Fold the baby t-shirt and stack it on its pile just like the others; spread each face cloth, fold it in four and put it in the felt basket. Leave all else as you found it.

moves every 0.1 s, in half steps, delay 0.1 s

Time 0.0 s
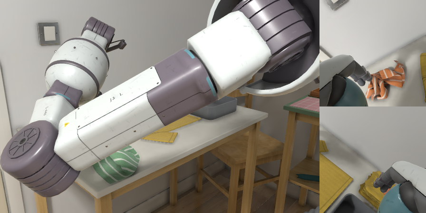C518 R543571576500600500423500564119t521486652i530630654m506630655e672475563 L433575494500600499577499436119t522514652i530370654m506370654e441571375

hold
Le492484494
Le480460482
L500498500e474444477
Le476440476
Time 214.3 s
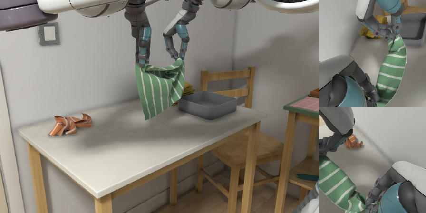C518 R519543527525596485418529549000t524557649i533571654m506566652e629483578 L484544493501595470502470405000t519444650i530432654m505433655e436496381

hold
hold
hold
hold
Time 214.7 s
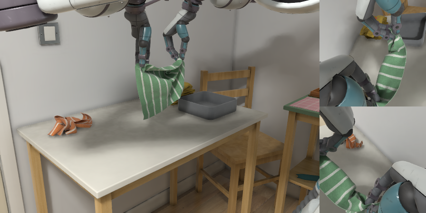C518 R519543527525596485418529549000t524557649i533571654m506566652e629483578 L484544493501595470502470405000t519444650i530432654m505433655e436496381

hold
hold
hold
hold
R502500502500498500500 L498500500
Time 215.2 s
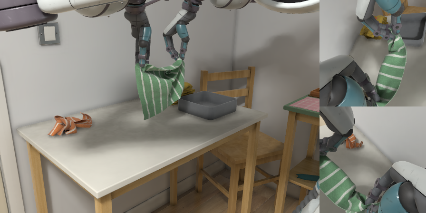C518 R519543527525596485418529549000t524557649i533571654m506566652e629483578 L484544493501595470502470405000t519444650i530432654m505433655e436496381

R502500502500496500500 L498498498
R504500502500494500500 L496498498
R504500504500492500500 L496498496
R504500506500490500500 L496500496
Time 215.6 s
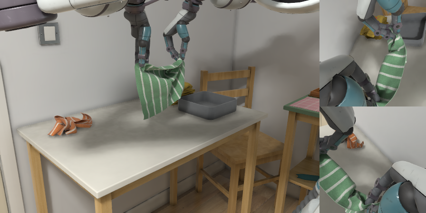C518 R519543527526596486416529546000t524557649i533571654m506566652e631483578 L483543493501595470502470405000t519444650i530432654m505433655e436496380

R504500504500490500500 L496498496
R504500504500492500500 L494498496
R504500504500492500500
R504500504500492500500 L496500498
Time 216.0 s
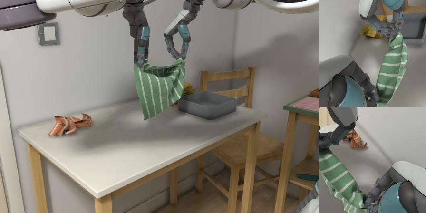C518 R520543529527596488413529541000t524557649i533571654m506566652e633483577 L482543492501595470502470405000t519444650i530432654m505433655e436496379

L496498498
R502500502500496500500
hold
hold
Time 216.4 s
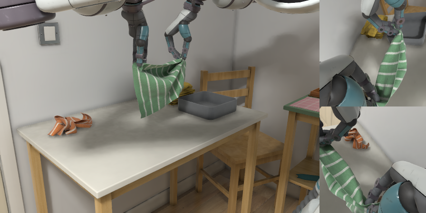C518 R521543529527596489412529537000t524557649i533571654m506566652e634483577 L481543492501595470502470405000t519444650i530432654m505433655e436495378

hold
hold
hold
hold
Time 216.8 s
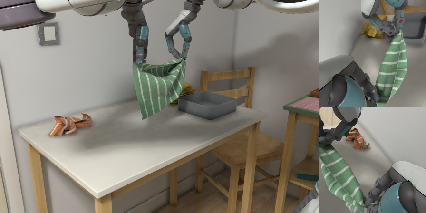C518 R521543529527596489412529537000t524557649i533571654m506566652e634483577 L481543492501595470502470405000t519444650i530432654m505433655e436496378

hold
hold
hold
hold
